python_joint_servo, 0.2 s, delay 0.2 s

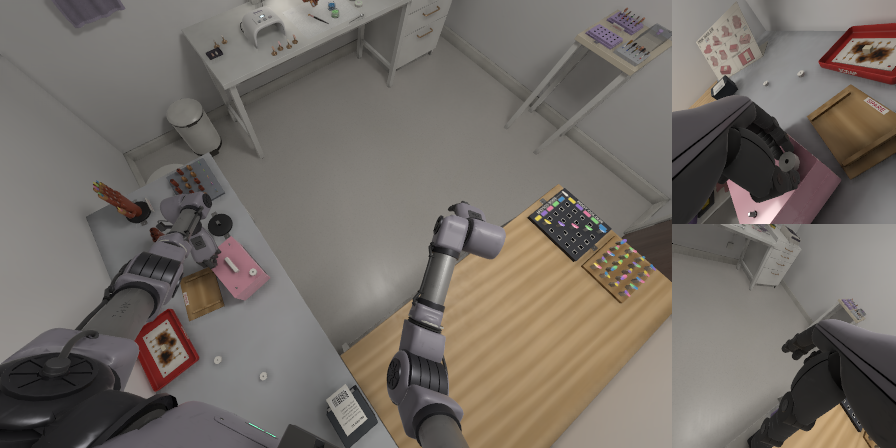R joints 20 -12 81 -12 -64 2, 597 -185 315, 0 0 -100, 100 0 0, 96, tips 15 -12 123, 26 105 124, 5 106 125, -16 106 122, -40 102 103. L joints 17 30 36 44 -96 -165, 257 518 132, 0 0 -100, 70 71 0, 21, tips 14 -27 124, 22 -62 125, 5 -63 125, -12 -43 56, -28 -40 51. Torso joints 745. Base. Camera 212 21 1052, 34 14 -93, 38 -93 0
right.servo_j([0.344, -0.204, 1.411, -0.217, -1.113, 0.036])
right.gripper.move(0.096)
right.move_thumb(0.015, -0.012, 0.123)
right.move_index(0.026, 0.105, 0.124)
right.move_middle(0.005, 0.106, 0.125)
right.move_ring(-0.016, 0.106, 0.122)
right.move_little(-0.040, 0.102, 0.103)
left.servo_j([0.299, 0.529, 0.627, 0.774, -1.675, -2.877])
left.gripper.move(0.021)
left.move_thumb(0.014, -0.027, 0.124)
left.move_index(0.022, -0.062, 0.125)
left.move_middle(0.005, -0.063, 0.125)
left.move_ring(-0.012, -0.043, 0.056)
left.move_little(-0.028, -0.040, 0.051)
torso.move(0.745)
base.move(0.000, 0.000, 0.000)

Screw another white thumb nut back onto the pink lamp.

right.servo_j([0.343, -0.204, 1.412, -0.217, -1.113, 0.036])
left.servo_j([0.113, 0.658, 0.795, 1.278, -1.492, -2.326])
left.gripper.move(0.033)
left.move_thumb(0.015, -0.023, 0.125)
left.move_index(0.023, -0.072, 0.125)
left.move_middle(0.005, -0.071, 0.125)
left.move_ring(-0.012, -0.041, 0.063)
left.move_little(-0.027, -0.038, 0.058)
